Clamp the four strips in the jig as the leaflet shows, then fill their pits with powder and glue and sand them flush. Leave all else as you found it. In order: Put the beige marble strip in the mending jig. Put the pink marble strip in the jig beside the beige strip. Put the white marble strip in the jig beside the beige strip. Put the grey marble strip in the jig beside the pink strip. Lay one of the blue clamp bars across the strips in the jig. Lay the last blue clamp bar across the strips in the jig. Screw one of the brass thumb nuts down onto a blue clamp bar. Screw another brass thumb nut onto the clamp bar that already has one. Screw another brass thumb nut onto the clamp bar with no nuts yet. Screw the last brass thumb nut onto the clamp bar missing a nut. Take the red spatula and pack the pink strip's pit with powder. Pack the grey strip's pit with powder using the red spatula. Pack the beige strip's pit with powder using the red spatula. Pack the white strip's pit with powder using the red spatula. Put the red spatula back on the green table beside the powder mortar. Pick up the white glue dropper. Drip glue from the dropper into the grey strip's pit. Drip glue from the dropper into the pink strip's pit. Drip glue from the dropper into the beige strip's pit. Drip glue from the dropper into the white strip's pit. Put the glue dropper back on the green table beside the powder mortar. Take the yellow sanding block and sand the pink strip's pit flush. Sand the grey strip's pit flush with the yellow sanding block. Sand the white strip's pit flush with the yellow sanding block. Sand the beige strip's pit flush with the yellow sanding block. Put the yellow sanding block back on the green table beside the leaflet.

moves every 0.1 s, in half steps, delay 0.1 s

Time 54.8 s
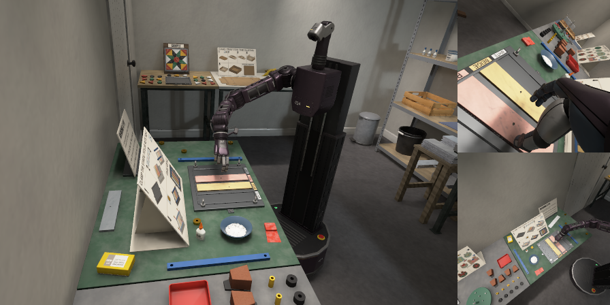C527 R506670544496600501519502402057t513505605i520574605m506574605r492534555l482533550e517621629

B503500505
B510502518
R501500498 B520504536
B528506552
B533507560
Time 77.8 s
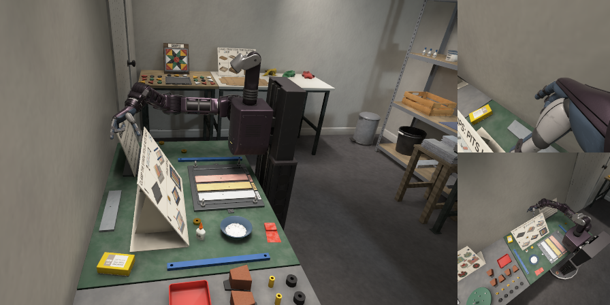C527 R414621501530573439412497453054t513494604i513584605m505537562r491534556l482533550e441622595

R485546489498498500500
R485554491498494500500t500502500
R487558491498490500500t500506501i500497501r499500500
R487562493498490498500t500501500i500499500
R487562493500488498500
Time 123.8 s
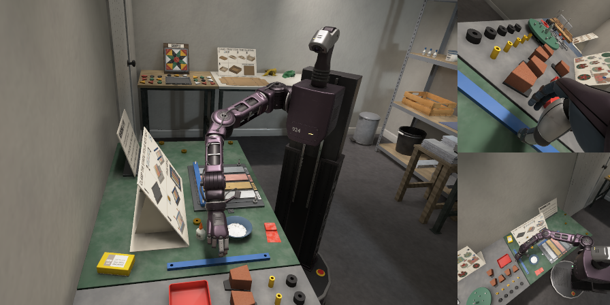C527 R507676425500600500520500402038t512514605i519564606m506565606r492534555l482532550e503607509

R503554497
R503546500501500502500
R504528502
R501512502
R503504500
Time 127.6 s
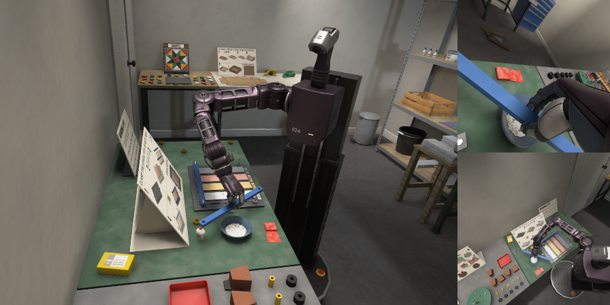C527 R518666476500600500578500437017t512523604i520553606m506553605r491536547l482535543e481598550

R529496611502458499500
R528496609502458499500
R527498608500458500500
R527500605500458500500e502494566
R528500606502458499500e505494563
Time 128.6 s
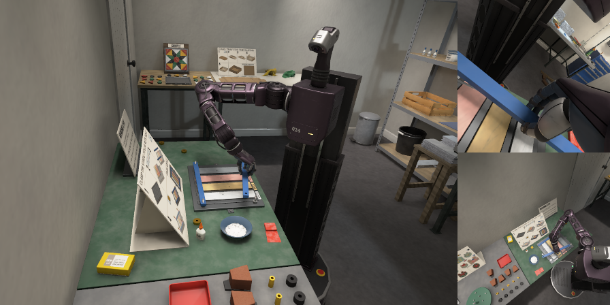C527 R530667527500600500600500500017t512523604i520553606m506553605r491536547l482535543e483598580

R518526563502472499500
R511534532
R503530510501496502500
R500516500
hold
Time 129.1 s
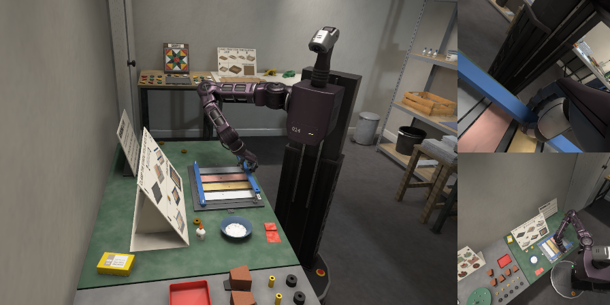C527 R534674541500600500598500519017t512523604i520553606m506553605r491536547l482535543e485600585

hold
hold
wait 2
R502498496
hold
hold
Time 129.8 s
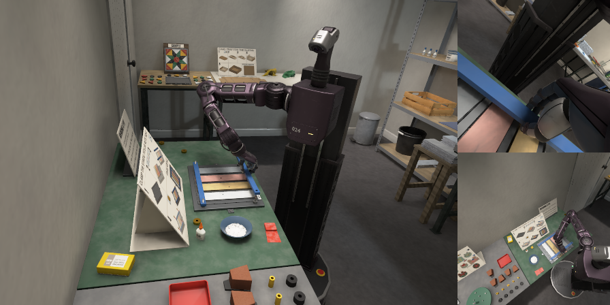C527 R534674541500600500598500519017t512523604i520553606m506553605r491536547l482535543e484600585

R502500499
hold
hold
R502500499502500499500
R503504497504500499500
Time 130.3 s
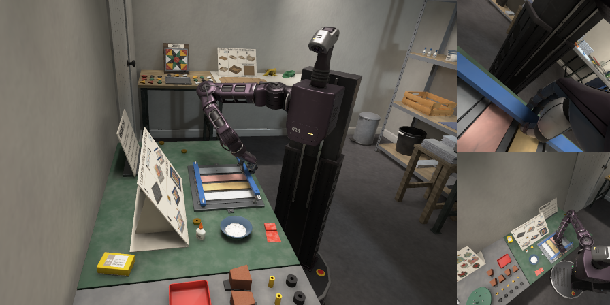C527 R533674540500600500598500519017t512523604i520553606m506553605r491536547l482535543e484600584

R503508497506502501500
R503510497
R502510499
R502510499
R503510500
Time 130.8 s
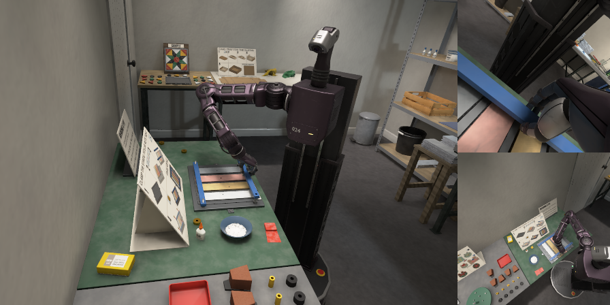C527 R534677540500600503598499518017t512523604i520553606m506553605r491536547l482535543e484602582

R503510500
R502510499
R502510499
R502510499
R502510499
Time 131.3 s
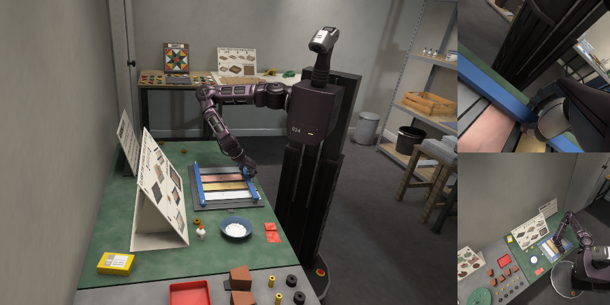C527 R534680540500600503598499518017t512523604i520553606m506553605r491536547l482535543e484603581

R502510499
R502510499
R502510499e498500488
R502508499
R502502499500500500500
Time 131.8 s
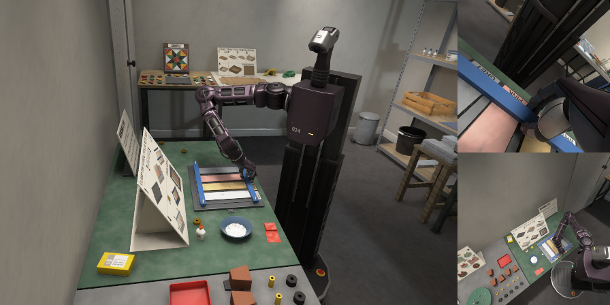C527 R534683540500600503598499518017t513523604i520553606m506553605r491536547l482535543e483604579

R502498499
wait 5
Rt502512497i499493498m499495499
Rt500502500i500499500m500499500
R502496499t500498500i500502500m500502500
Rt500496500i500504500m500504500
Rt500493499i500510499m500508499r500499501l500500501
Rt500494500i500508500r500498503l500500502
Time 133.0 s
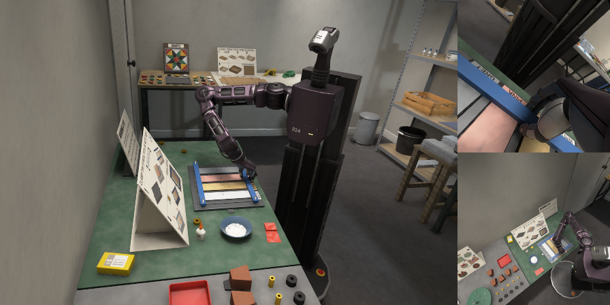C527 R534682540500600503598499518022t512521605i520555606m506555605r491536547l482535543e483603579

Rt500498500i500505500m500504500r500499505l500498504
Rl500499502
Ri500499499r500500502l501499504
R503492500r500500502l501499503
R503476500
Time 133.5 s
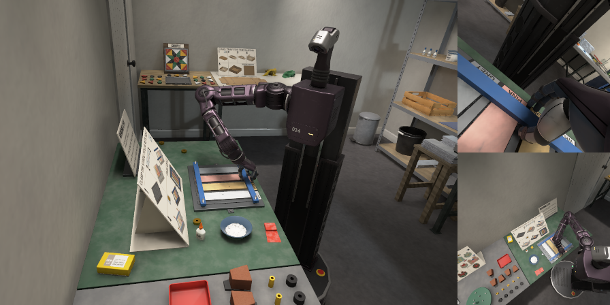C527 R534682540500600503598499518033t512517604i520562606m506562605r491534552l482534547e483603579

R502460499r500500502
R502446499r500500502l500500501
R502444499
R502456499r500500502
R503472500r500500501
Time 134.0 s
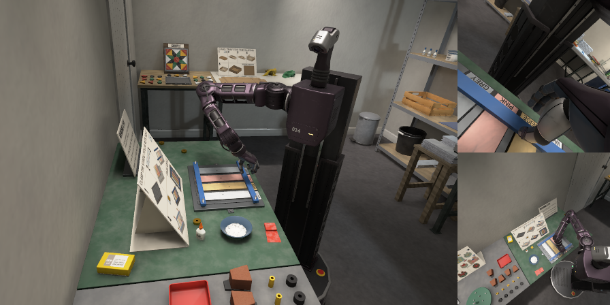C527 R534672540500600503598499518032t512517604i520561605m506562605r492534554l482533550e484600584

hold
hold
hold
Rt500499500i500502501
Rt500494501i499508502m499492495
Rt500484501i496518501m499482483
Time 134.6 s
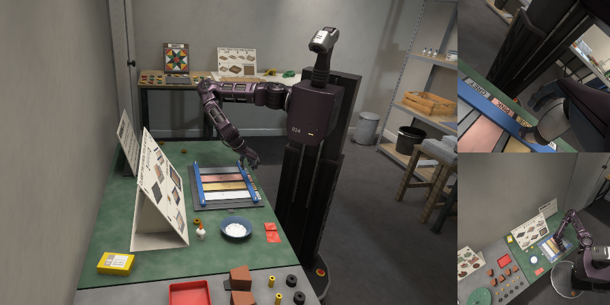C527 R534669540500600503598499518033t512516604i520563605m506561605r492534555l482533550e484599585

Rt500477500i496523499m499477467
Rt500479498i495519497m500484464
Rm500494479
Ri497503499m501498492
Rm501500496
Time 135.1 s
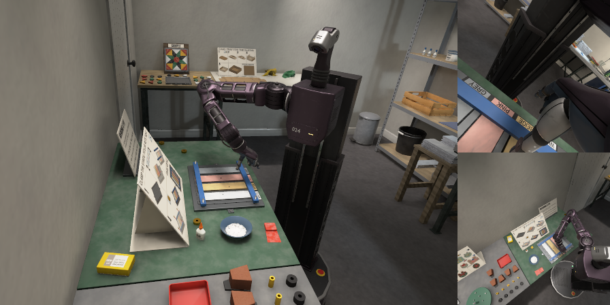C527 R534669540500600503598499518059t512491604i514588604m505537566r492534555l482533550e484599585

hold
R495498491500504500500t500504501i499496501
R487496477500510500500
R475496461500518500500t500515501i500485501
R464494444500526500500i500486500
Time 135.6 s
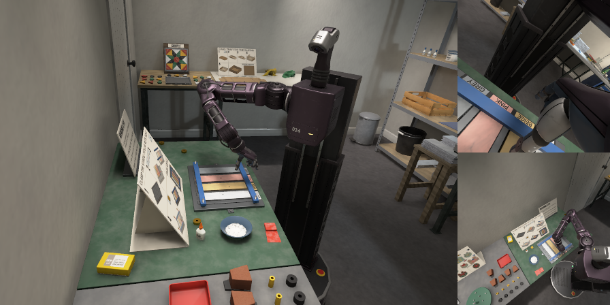C527 R531668536501600503599499512051t512496605i512582605m506537562r492534555l482533550e484598584

R453494430500534500500t500511500i500489500
R446494422498538501500t500508500i500496500
R445498421498538501500t500504500i500495500
R445500418498538501500t500501500i500499500e491494464
R445502418498538501500t500505500i500494500m500500499r500500499l500500499
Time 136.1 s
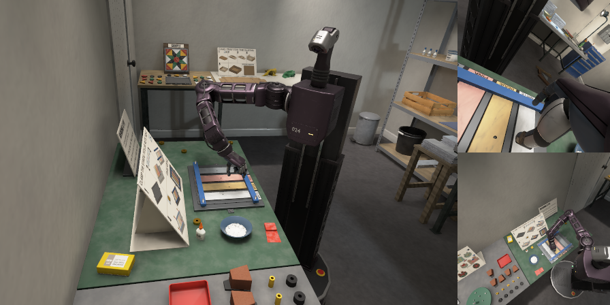C527 R519667519502600502599499483031t512509605i513569605m506537562r492534555l482533550e483598579

R444502417498538501500t500502500i500499500m499500500r500499500l501500500
R444506417498538501500t500504500i500493500r500500499
R444508419498536501500t500499500i500501500r500500501l500500501
R444510419498536501500t500499500
R445512418498538504500
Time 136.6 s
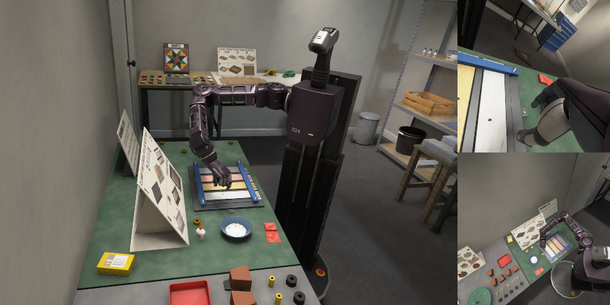C527 R503669496502600501586499449028t512511605i513566605m505537562r492534556l482533550e481600565

R447514420498538504500e501508448
R447514420500538503500m501500500e503506443
R448516424498538501500e505512447
R451518429498536504500e507514445
R461516444500530503500
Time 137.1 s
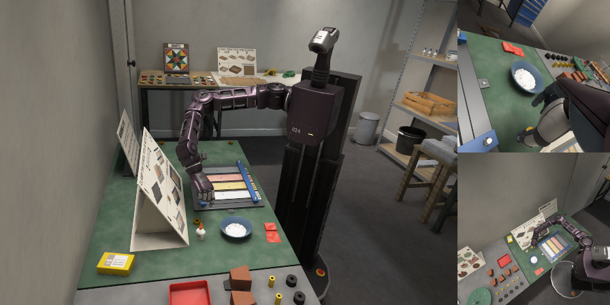C527 R488673476501600500565499424029t512511605i513567605m506537562r492534556l482533550e482602551

R474512459500520503500
R485506476498512501500
R494502489498506501500
hold
hold
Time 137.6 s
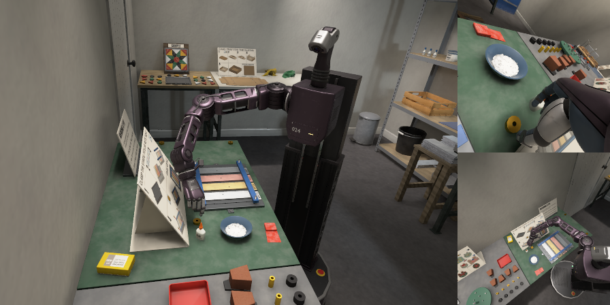C527 R484675470501600500556499417029t512511605i513567605m506537562r492534556l482533550e483604546

hold
hold
hold
R504498502
R505498503
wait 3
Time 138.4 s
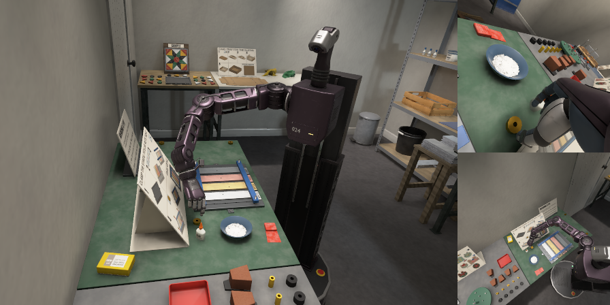C527 R484675470501600500556500417029t512511605i513567605m506537562r492534556l482533550e483604547

R502518499
R502540499
R502554499
R502554499
R503544500500500503500
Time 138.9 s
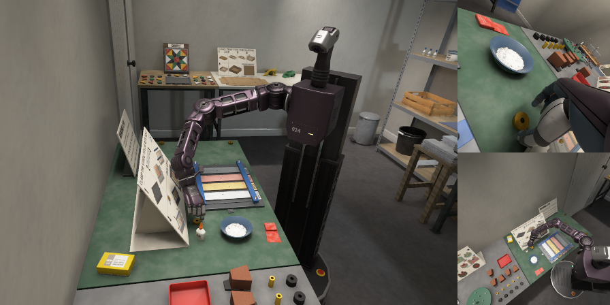C527 R484684470501600500556500417029t512511605i513567605m506537562r492534556l482533550e485610544

R503530500
hold
hold
hold
R504500502t500505500i500495500
hold
